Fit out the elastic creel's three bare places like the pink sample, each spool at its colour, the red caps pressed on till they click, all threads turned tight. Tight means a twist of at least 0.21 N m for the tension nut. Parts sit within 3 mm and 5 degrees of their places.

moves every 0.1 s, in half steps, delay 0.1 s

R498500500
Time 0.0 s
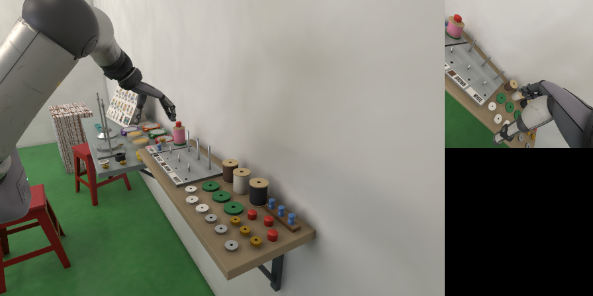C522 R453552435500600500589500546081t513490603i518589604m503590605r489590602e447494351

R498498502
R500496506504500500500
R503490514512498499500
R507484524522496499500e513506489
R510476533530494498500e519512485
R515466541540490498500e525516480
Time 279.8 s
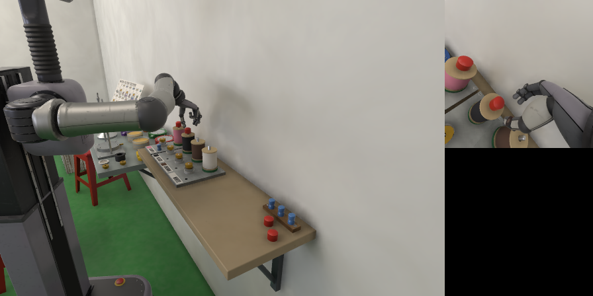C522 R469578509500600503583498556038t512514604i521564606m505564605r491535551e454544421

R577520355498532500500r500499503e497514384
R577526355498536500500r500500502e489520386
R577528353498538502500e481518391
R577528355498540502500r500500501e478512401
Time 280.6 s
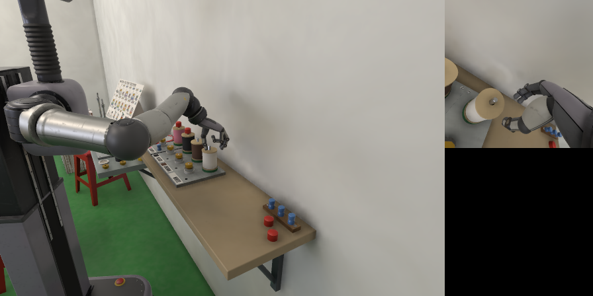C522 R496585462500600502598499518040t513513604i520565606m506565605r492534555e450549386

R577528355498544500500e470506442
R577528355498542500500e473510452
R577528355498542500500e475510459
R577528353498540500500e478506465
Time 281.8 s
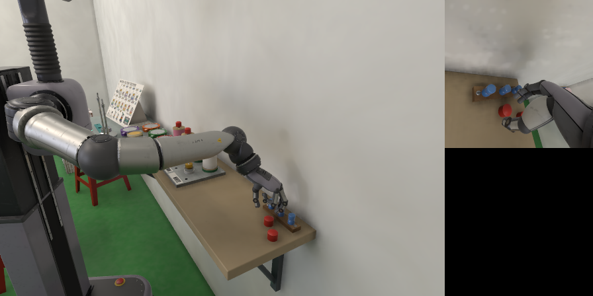C522 R531602398499600500593501462040t513513604i520565606m506565605r492534555e442552371

hold
R498502502
hold
hold
hold
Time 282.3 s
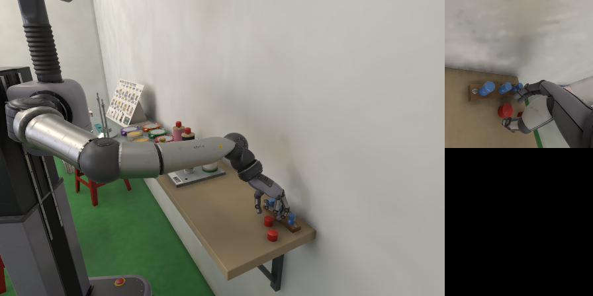C522 R532604397500600499592500461040t513513604i520565606m506565605r492534555e443555372

hold
R498496502
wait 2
R498514504t500505500i500494500m500495500
R496528504502500500500
R496530504t500505500i500494500m500495500
R498520502t500505500i500494500m500495500
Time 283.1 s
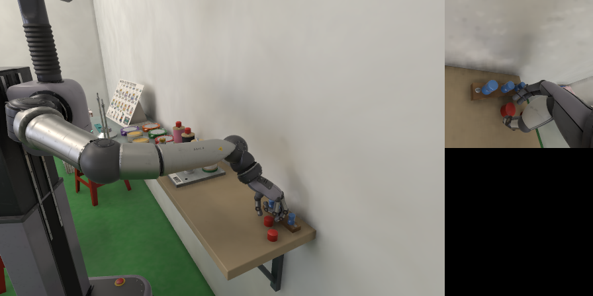C522 R532607398500600500592500461031t513517605i520560606m506561605r492534555e443555372

Rt500504500i500494500m500495500
Rt500504500i500494500m500495500
Rt500505500i500493500m500495500
Rt499500500i500493500m500495500
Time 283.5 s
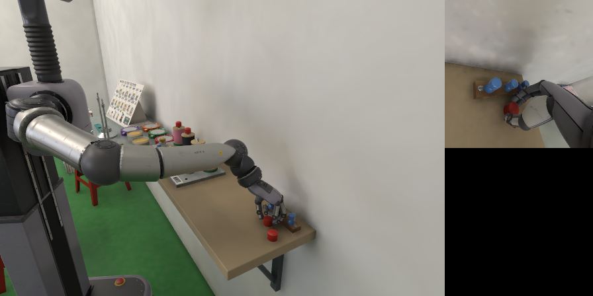C522 R532609398500600500592500461022t513520605i520553606m506555606r492534555e443556373

Rt500505499i499497499m500498499
R498498500t501513497i499495498m499496498r500500498
R498490500t502521494i498494497m499494497
R498480502i498492497m499493497r500500497
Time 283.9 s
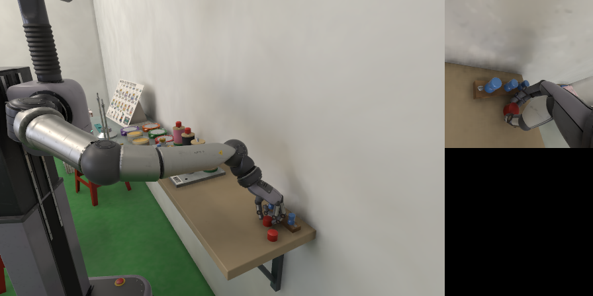C522 R532609398500600500592500461020t512521605i520552606m505554605r492534554e443556373

R498466502t502520494i498489496m500490496
R498458502r500500498
R498464502r500500498
Rr500500498
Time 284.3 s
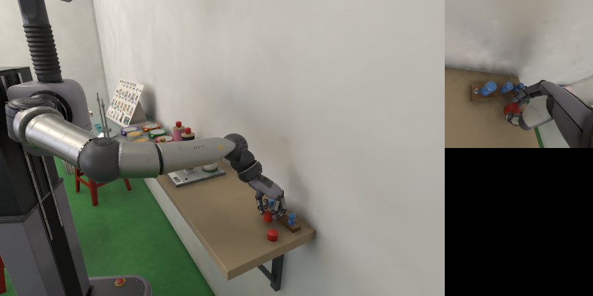C522 R532604398500600500592500461018t512522604i520552606m505554605r492534552e443554372

hold
R498494502r500500498
hold
hold
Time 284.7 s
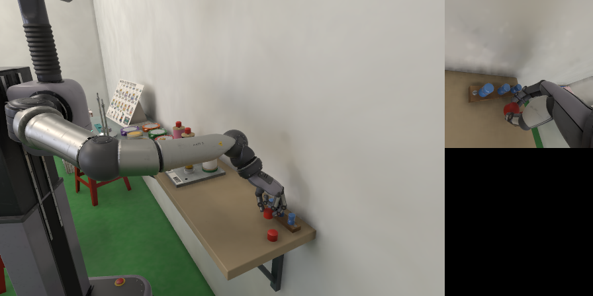C522 R532602398500600500592500461018t512522604i520552606m505554605r492534549e443553372

R493472512500498500500r500501498
R486450527500494500500e498486494
R466436562500488500500e500484494
R446438596498484500500e498488496
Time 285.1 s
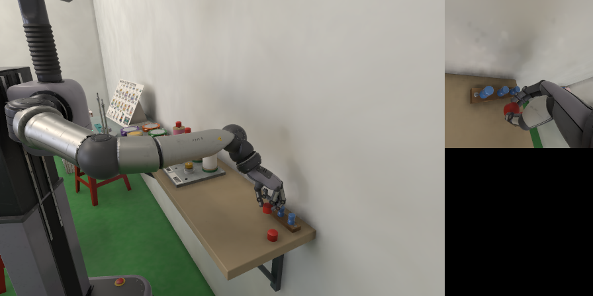C522 R530597401500600500593500464018t512522604i520552606m505554605r492535548e442551371

R432448624498480500500r500501499
R424458637500476500500
R423464643500474500500
R421466643500472500500e520490529
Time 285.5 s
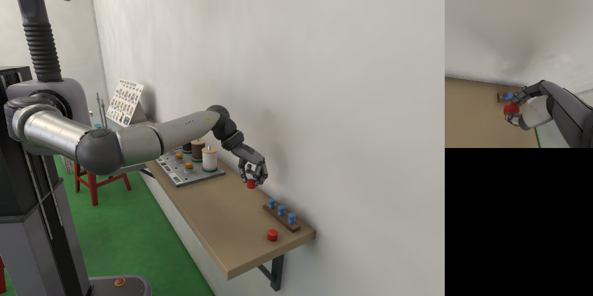C522 R519589422500600500597500475018t512522604i520552606m505554605r492536547e443549372

R421466643500470500500e522492535
R421468643500468500500e527496546
R421468643500468500500
R421468645500468500500
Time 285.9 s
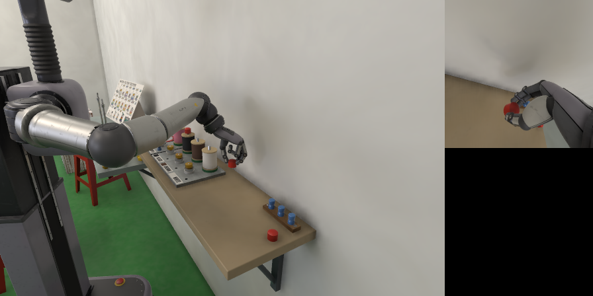C522 R506584444501600500600499492018t512522604i520552606m505554605r492536547e447548379

R421468643500470502500e533482574
R421468643500470502500e531484584
R421468643500470500500e528486588
R421468643500472500500e524482597
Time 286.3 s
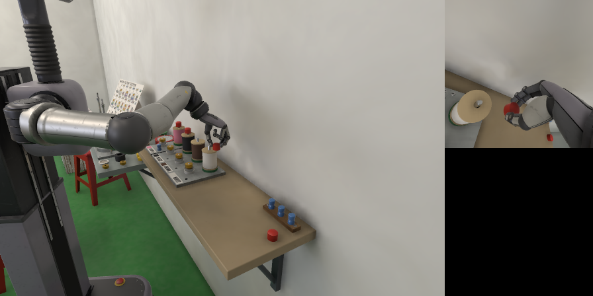C522 R493579467500600500600500509018t512522604i520552606m505554605r492536547e452545391

R423468643500474500500e521486609
R424474639500478500500
R435496618500482500500
R449520589502488500500
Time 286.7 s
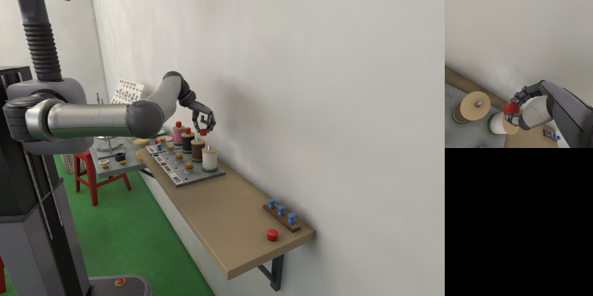C522 R481575489500600499597500522018t512522604i520552606m505554605r492536547e455542409

R471530552502492500500
R485526523
R494518506
hold
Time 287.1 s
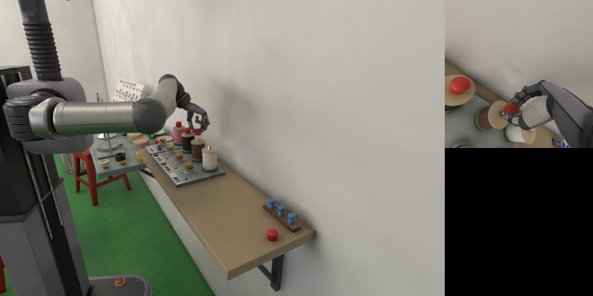C522 R477580496500600500597500526018t512522604i520552606m505554605r492536547e454544413

R498506500
hold
Rt503520494
hold
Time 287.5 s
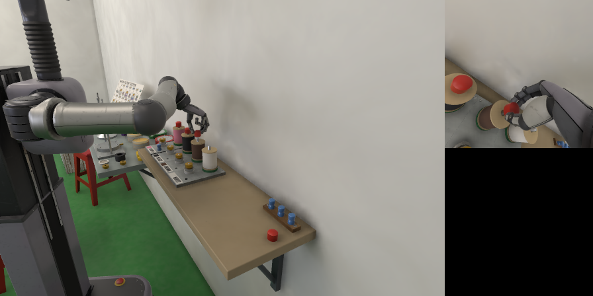C522 R477581496500600500597500526018t512522604i520552606m505554605r492536547e454544413

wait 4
R500498500
hold
hold
R498502500498500500500
R498506500
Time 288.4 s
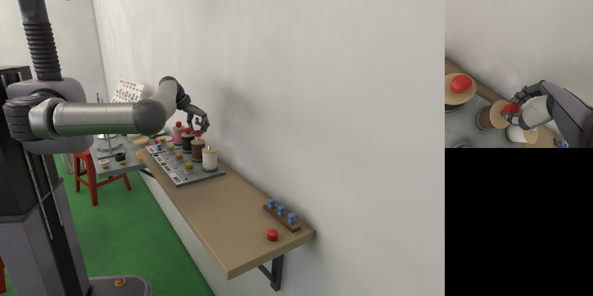C522 R478581496500600500597500526018t513522605i520552606m505554605r492536547e454544413

R498510500
R498512500
R498514500
R498514500
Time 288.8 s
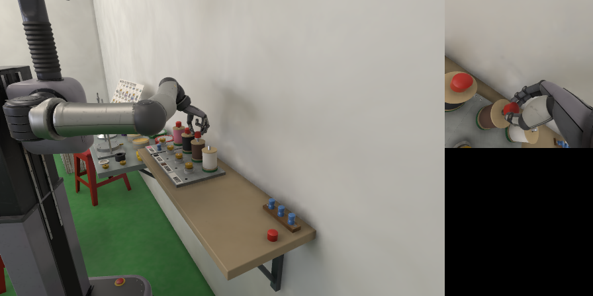C522 R477582495500600499597500526018t513522605i520552606m505554605r492536547e454545413

R498512500
R498510500
hold
hold
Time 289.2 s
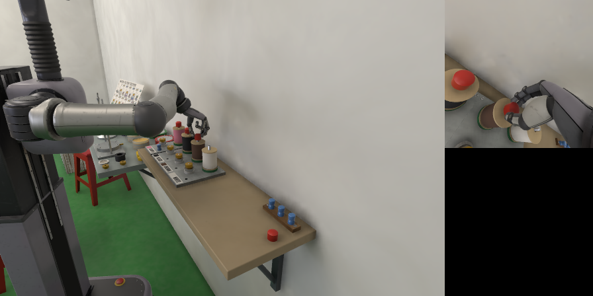C522 R477584495500600499597500526018t513522605i520552606m505554605r492536547e454545413

hold
Rt503528489i497485494m499487494
Rt504532486i497483493m499485493
R500510500m499484493
R500522500t504532486i497482493
